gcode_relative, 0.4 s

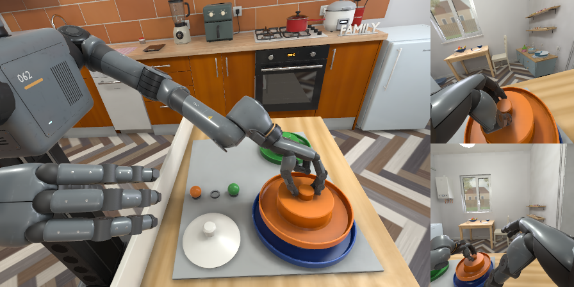R 426 -355 348, 54 54 -64, 84 -37 40, 96, tips 17 -13 122, 29 106 123, 6 107 125, -18 107 121. L 731 -176 122, 10 -44 -89, -100 -5 -8, 30, tips 17 -24 123, 26 -72 126, 6 -69 123, -13 -42 58. Camera 565 -531 531, -7 81 -59, 99 1 -10

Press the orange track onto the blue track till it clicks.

T1 G91 G1 X0.2 Y-0.1 Z-0.1
T2 G91 G1 X-2.3 Y-0.6 Z16.8 A0.0 B0.0 C0.0 S45.9
T2 M100 (thumb) -0.3 12.1 0.1
T2 M100 (index) 1.2 -9.3 -0.9
T2 M100 (middle) 0.0 -11.2 0.9
T2 M100 (ring) 0.0 1.0 4.1
